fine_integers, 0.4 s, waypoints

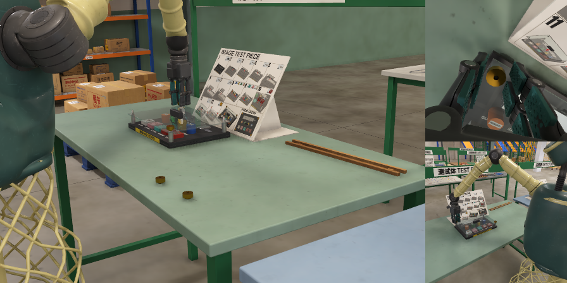R 826 -101 80, 0 -1 -100, -28 -96 0, 33. Base. Camera -847 -1113 466, 85 45 -27, 46 -89 -3
82589,-10100,8041,31043,-4450,82,3294,0,0,0

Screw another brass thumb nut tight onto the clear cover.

82589,-10100,8041,29715,10228,39,3294,19,3,-8
